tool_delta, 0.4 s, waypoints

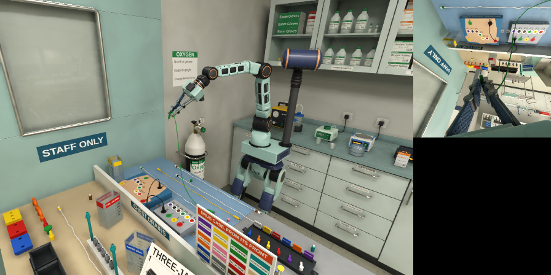R -160 295 1109, -65 67 -37, 73 39 -57, 10. Base. Camera 1621, 1 36 93, 100 -3 0

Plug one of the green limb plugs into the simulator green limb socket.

R578462621472495516491 B500500500
